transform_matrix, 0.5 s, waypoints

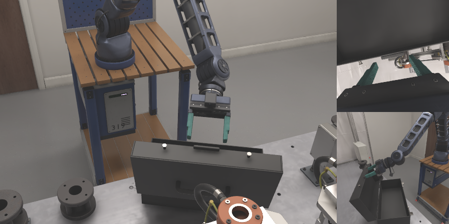R 1089 -39 352, 82 -44 -37, 47 88 0, 86. Camera 1778 -413 982, -76 29 -58, 35 94 1
matrix: -0.327 0.474 0.818 1.089 0.174 0.881 -0.441 -0.039 -0.929 -0.002 -0.371 0.352; gripper: 0.086

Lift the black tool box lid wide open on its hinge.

matrix: -0.329 0.474 0.817 0.998 0.174 0.881 -0.441 0.011 -0.928 -0.003 -0.372 0.394
